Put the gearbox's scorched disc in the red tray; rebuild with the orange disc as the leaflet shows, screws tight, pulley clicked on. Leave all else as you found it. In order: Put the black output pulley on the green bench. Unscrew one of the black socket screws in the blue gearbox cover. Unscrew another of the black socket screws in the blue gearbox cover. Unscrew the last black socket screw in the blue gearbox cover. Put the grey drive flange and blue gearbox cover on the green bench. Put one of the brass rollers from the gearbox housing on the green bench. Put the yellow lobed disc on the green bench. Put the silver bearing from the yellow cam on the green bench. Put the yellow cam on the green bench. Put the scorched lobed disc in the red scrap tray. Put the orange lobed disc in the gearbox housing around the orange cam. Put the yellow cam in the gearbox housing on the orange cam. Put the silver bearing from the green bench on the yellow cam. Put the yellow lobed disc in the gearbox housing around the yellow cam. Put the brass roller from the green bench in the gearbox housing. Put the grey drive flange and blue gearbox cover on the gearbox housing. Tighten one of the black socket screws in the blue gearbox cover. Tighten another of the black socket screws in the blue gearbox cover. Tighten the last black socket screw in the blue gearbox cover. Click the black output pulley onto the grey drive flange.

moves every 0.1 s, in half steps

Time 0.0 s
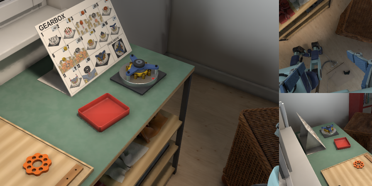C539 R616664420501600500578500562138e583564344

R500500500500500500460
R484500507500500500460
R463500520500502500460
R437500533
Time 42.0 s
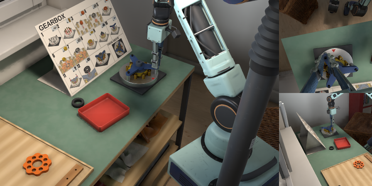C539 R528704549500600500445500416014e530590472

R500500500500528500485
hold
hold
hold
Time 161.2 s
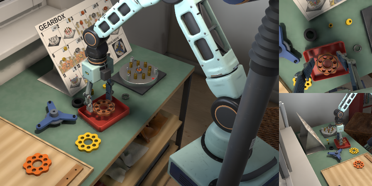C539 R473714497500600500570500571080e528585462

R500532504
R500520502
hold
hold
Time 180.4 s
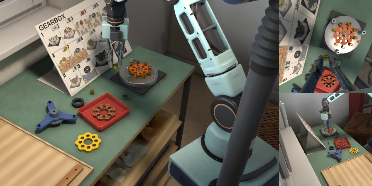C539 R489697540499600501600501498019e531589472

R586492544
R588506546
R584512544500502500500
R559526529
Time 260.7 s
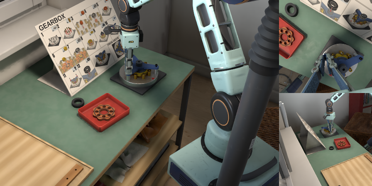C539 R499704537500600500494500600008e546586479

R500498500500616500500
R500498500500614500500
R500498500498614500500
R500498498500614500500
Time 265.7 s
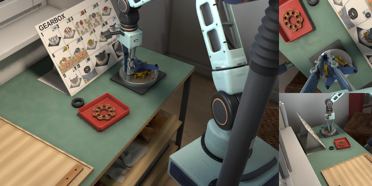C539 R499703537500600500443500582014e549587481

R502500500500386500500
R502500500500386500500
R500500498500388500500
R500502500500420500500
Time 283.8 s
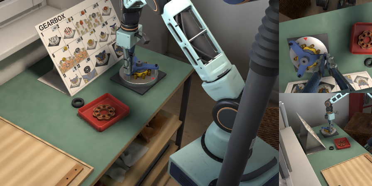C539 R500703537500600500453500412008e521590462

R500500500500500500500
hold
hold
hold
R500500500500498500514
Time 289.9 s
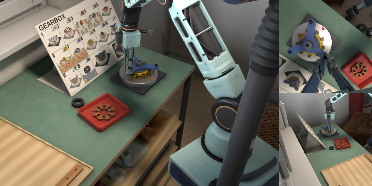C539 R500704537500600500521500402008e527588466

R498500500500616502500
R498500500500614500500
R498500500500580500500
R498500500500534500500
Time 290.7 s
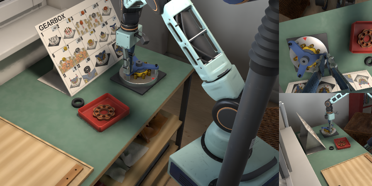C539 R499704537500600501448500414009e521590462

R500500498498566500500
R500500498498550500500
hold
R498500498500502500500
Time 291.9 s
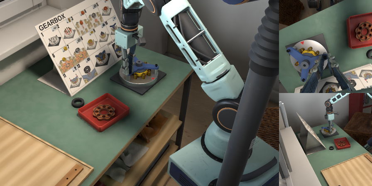C539 R499704537500600500437500422014e519591461

R500500502500394500500
R500498500500390500500
R500498500500390500500
R500500500502390500500
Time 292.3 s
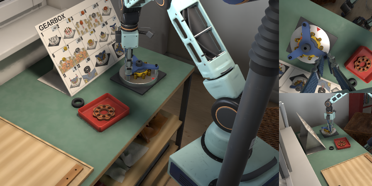C539 R499704537500600500524500403014e525589465

R500500500502390502500
R500500500500390500500
R500498502500392500500
R500500500500396500500
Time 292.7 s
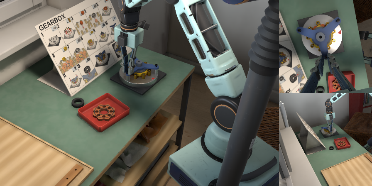C539 R499704537500600500588500452014e531587469

R502500500500436500500
R500500500500478500485
hold
hold
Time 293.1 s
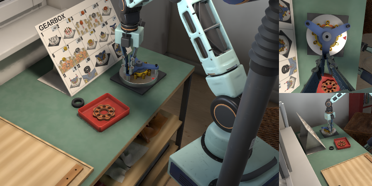C539 R500704537500600500595500470009e533586470

hold
hold
hold
R498498500500540500500
R498498500500572500500
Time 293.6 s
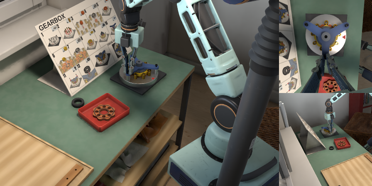C539 R500704537500600500591500459008e533587470

R498500500500552500500
R498500500500520502500
hold
hold
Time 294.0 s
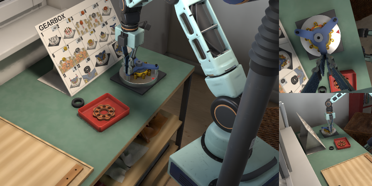C539 R500704537500600500579500439008e531587469

R498500500500500500514
R498500500500500500511
hold
hold
hold
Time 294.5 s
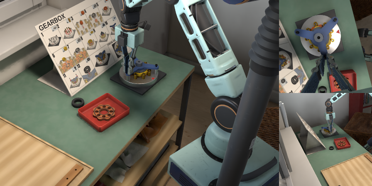C539 R499704537500600500579500439014e531587469

hold
hold
hold
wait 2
R500488500
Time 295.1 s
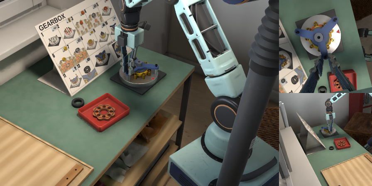C539 R499703537500600500579500439019e531587469

R500478500500496500500
R502474502500472500500
R506474502500444500500
R514472505500416500500
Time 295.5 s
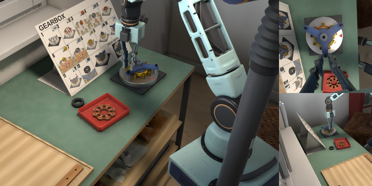C539 R500698537500600500594500465019e534585468

R524474509500398500500
R533480515500390500500
R537488516500388500500
R539494518500388500500
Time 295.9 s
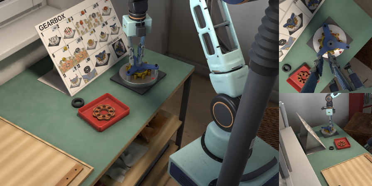C539 R507694540500600500593500536019e543582471

R539498518500390500500
R539500516500390500500
R539500516500390500500
R539500516500390500500
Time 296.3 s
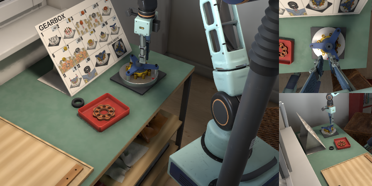C539 R516694544500600500526500597019e551582475

R541502518500388500500
R541504516500388500500
R539508516500388500500
R533516515500388500500
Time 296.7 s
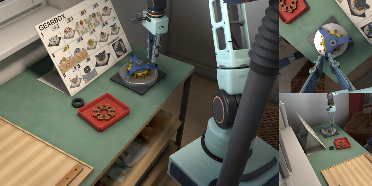C539 R525695548500600500444501583019e560583479

R529524513500392502500
R518524509500412502500
R508520504502438500500
R502512500502466500500
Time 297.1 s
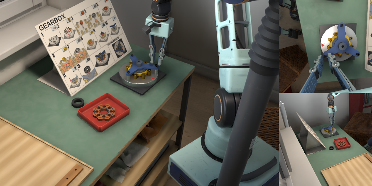C539 R528699549500600500409500541019e566585483

hold
hold
hold
R500502500500500500496
R500508500
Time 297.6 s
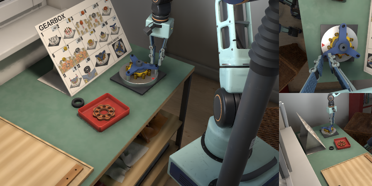C539 R528700549500600500407500536017e566585483

R500512500
R500510500
R500510500
R500510500
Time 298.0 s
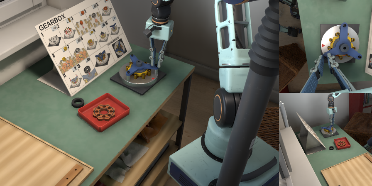C539 R528703549500600500407500536015e566586484

R500510500
R500506500
R500504500
R500504500
R500506500
R500500500
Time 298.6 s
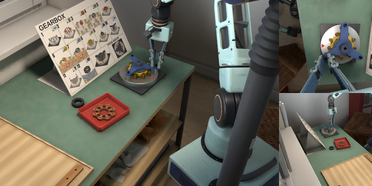C539 R528704549500600500407500536015e566586485

hold
hold
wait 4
R500498500500500500485
hold
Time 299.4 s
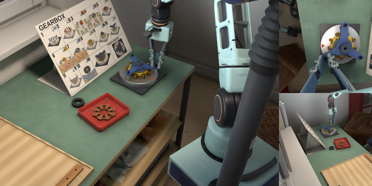C539 R528704549500600500407500536015e566586485

hold
hold
R498498500500508500500
R498498500500548500500
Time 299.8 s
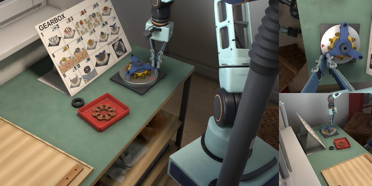C539 R528704549500600500408500538008e566586484

R498498500500590500500
R498498500500608500500
R500498500500610500500
R500498500500610500500
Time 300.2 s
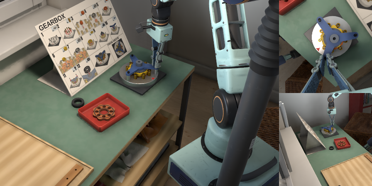C539 R528704549500600500459500591008e560585482

R498498500500612500500
R498498500498610500500
R498498500498610500500
R498498500500612500500
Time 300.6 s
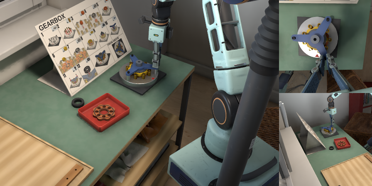C539 R528704549500600500541500591008e554585480

R498498500500612500500
R498498500500610500500
R498498500500612500500
R498498500500610500500
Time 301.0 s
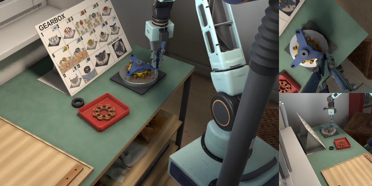C539 R528704549500600500592500540008e548585478

R498498500500610500500
R498498500500610500500
R498498500498612500500
R498498500498610500500
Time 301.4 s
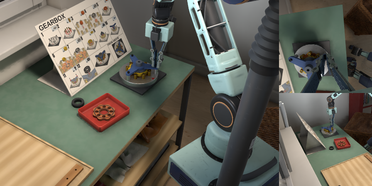C539 R529704549500600500585500448008e541586476

R496498500500610500500
R496498500500610500500
R496498500500612500500
R496498500500610500500
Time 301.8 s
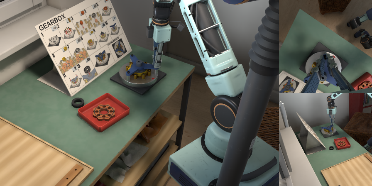C539 R529704549500600499528499404008e535588474

R496500500500610500500
R496500500500610500500
R496500500500602500500
R496498500500564500500
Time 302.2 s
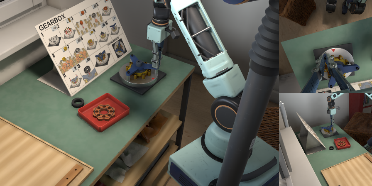C539 R529704549500600500440500420008e528591471

hold
hold
hold
R500500500500500500500
hold
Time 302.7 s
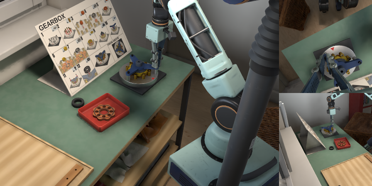C539 R529704549500600500432500426008e527591471

hold
hold
R500500500500500500500
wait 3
R500500500500500500514
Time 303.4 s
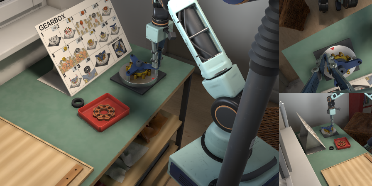C539 R529704549500600500432500427008e527591471

R500500500500500500506
hold
hold
R500500500500488500500
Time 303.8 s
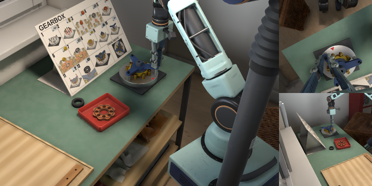C539 R529704549500600500432500427014e527591471

R498500500500444500500
R498500500500404500500
R500500500500388500500
R500498500500386500500
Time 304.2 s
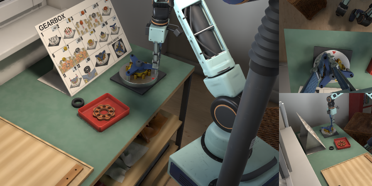C539 R528704549501600500487500401014e532589473

R500498500502386502500
R500500500502386502500
R500500500500386500500
R500500502500386500500
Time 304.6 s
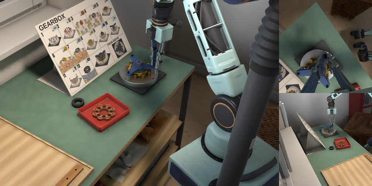C539 R528704549500600500567500425014e539586475

R500500500500384500500
R500498500500384500500
R500498500500384500500
R502500500500386500500
